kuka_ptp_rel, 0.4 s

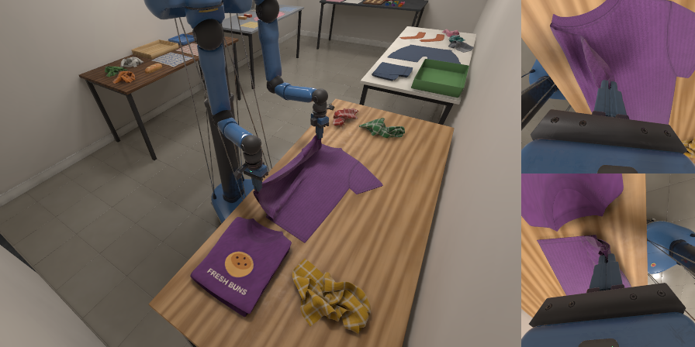R joints 30 -3 109 2 -101 -116, 387 -381 961, 9 -1 -100, -99 6 -9, 4. L joints -16 3 101 -2 -98 -104, 461 110 958, 11 0 -99, 86 -50 9, 3. Torso joints 835. Base. Camera 858 -1035 1798, -41 60 -68, 84 54 -4

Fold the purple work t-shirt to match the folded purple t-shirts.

R: PTP_REL {A1 2.47, A2 -1.69, A3 9.73, A4 2.95, A5 -4.07, A6 0.20}
R: GRIP(0.0)
L: PTP_REL {A1 -0.52, A2 -4.69, A3 15.82, A4 -1.42, A5 -6.51, A6 3.34}
L: GRIP(0.0)
